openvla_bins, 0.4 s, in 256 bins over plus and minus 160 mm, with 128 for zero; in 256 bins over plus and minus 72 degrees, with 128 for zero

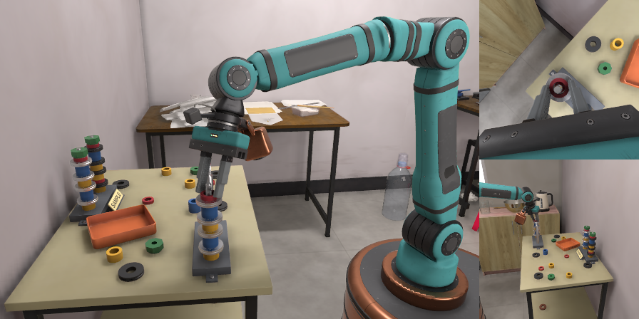R -60 60 727, -20 98 -1, -87 -17 47, 32. Camera 489, -1 -94 -35

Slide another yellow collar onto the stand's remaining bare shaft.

131 121 132 128 128 128 107
